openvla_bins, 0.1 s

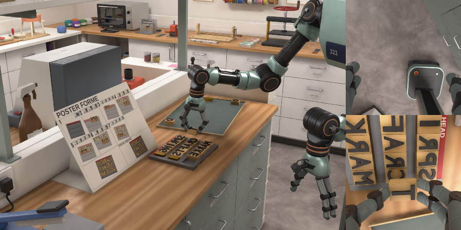R 86 56 1776, -7 92 39, -88 -24 41, 37, tips 0 -28 145, 12 27 147, -12 27 147. L 391 239 1201, 0 93 36, -41 -33 85, 126, tips 0 75 145, 12 -74 147, -12 -74 147. Base. Camera 760, 0 -93 -36

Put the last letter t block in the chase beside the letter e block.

125 136 107 129 128 130 46 128 128 128 128 128 128 128 128 128 128 128 128 128 128 128 255 128 128 128 128 128 128 128 128 128 128 128 128
